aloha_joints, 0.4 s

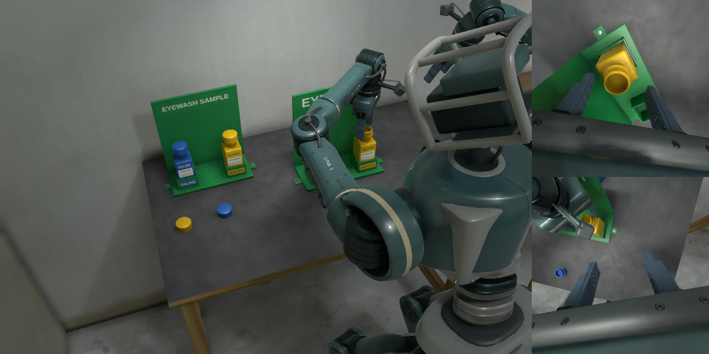R joints 122 64 -73 123 -71 104 53, 356 -243 346, 41 8 -91, 18 -98 -1, 60. L joints 93 -10 -80 59 -92 100 -77, 470 -118 157, -1 0 -100, -55 83 0, 68. Torso joints 322. Base. Camera -393 670 997, 66 -35 -66, -51 -86 -6
[1.618, -0.183, -1.389, 1.035, -1.612, 1.744, -1.339, 0.62, 2.136, 1.124, -1.271, 2.148, -1.236, 1.816, 0.928, 0.54, 0.322, 0.000, 0.000, 0.000]

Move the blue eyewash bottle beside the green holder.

[1.670, 0.115, -1.393, 1.371, -1.466, 1.757, -1.053, 0.62, 1.978, 1.046, -1.321, 1.883, -1.388, 1.658, 0.504, 0.54, 0.323, 0.000, 0.000, 0.000]
